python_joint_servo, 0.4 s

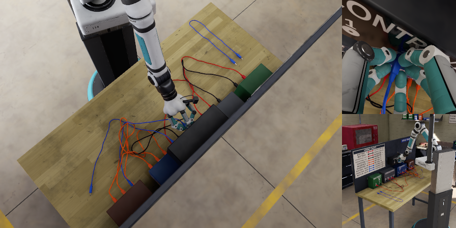R joints -15 38 121 -2 -26 110, 650 162 268, 70 20 -68, 6 -97 -23, 22, tips 0 -20 145, 12 -4 142, 10 14 144, -9 18 145, -18 -8 145. Torso joints 932. Base. Camera 894 -44 1351, -27 15 -95, 37 93 4
arm.servo_j([-0.259, 0.658, 2.119, -0.043, -0.454, 1.913])
arm.gripper.move(0.022)
arm.move_thumb(0.000, -0.020, 0.145)
arm.move_index(0.012, -0.004, 0.142)
arm.move_middle(0.010, 0.014, 0.144)
arm.move_ring(-0.009, 0.018, 0.145)
arm.move_little(-0.018, -0.008, 0.145)
torso.move(0.932)
base.move(0.000, 0.000, 0.000)

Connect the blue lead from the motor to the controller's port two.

arm.servo_j([-0.256, 0.644, 2.141, -0.049, -0.466, 1.916])
arm.gripper.move(0.041)
arm.move_thumb(0.000, -0.029, 0.147)
arm.move_index(0.037, -0.012, 0.148)
arm.move_middle(0.016, 0.022, 0.147)
arm.move_ring(-0.017, 0.023, 0.147)
arm.move_little(-0.028, -0.009, 0.146)
